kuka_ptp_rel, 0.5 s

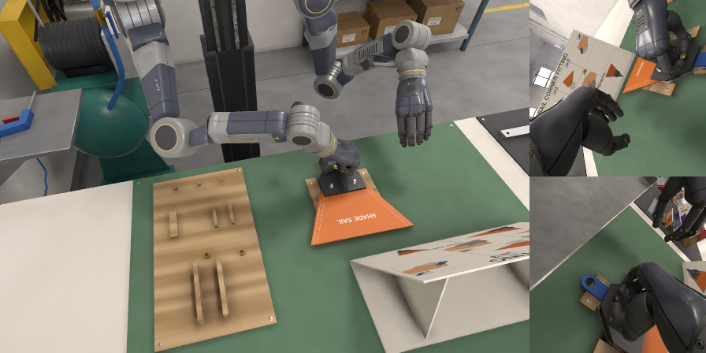R joints -12 53 -58 69 62 -69 -30, 398 205 11, -1 -1 -100, -7 100 -1, 5, tips 18 33 106, 18 63 107, 6 43 66, -9 40 59, -21 40 53. L joints 89 20 -43 120 54 -92 -56, 400 377 96, 33 18 -93, -83 52 -20, 30, tips 15 -24 125, 21 -69 126, 4 -69 125, -12 -70 122, -27 -72 109. Torso joints 626. Base. Camera 909 -79 699, -61 11 -78, 22 98 -3

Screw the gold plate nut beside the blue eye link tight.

R: PTP_REL {A1 -10.94, A2 10.17, A3 3.70, A4 -25.30, A5 18.68, A6 -15.63, A7 -45.50}
R: GRIP(0.0)
R: SET_thumb({thumb_x 1.6, thumb_y 18.2, thumb_z -9.8})
R: SET_index({index_x 3.9, index_y -17.2, index_z -9.2})
R: SET_middle({middle_x 0.0, middle_y -0.5, middle_z 2.5})
R: SET_ring({ring_x -0.9, ring_y 0.7, ring_z 3.7})
R: SET_little({little_x -0.7, little_y -1.3, little_z 3.6})
L: PTP_REL {A1 0.08, A2 -0.12, A3 -0.01, A4 0.33, A5 -0.03, A6 -0.15, A7 0.07}
L: GRIP(29.8)
